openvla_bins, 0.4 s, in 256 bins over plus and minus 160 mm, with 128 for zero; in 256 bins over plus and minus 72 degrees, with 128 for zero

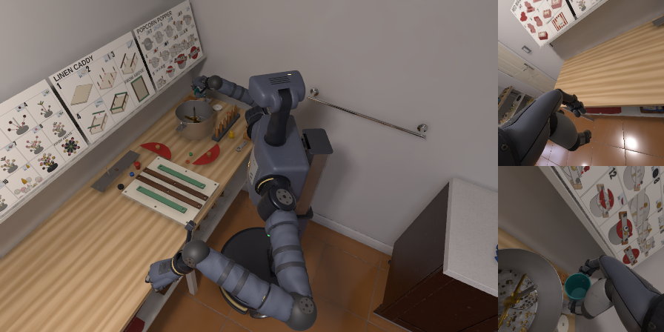R -274 -408 1702, -12 31 94, -73 -68 14, 46, tips 15 15 125, 24 75 125, 7 75 126, -10 43 56, -22 42 51. L -258 353 957, -6 66 75, 99 -3 11, 33, tips 14 -23 124, 23 -70 125, 6 -71 125, -10 -40 66, -22 -39 60. Base. Camera 2090, 7 -66 -75

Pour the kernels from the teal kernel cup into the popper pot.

130 121 125 103 117 135 81 128 128 128 128 128 128 128 128 128 128 128 128 128 128 128 128 128 128 128 128 128 87 128 128 128 128 128 128 128 128 128 128 128 128 128 128 128 128 128 128
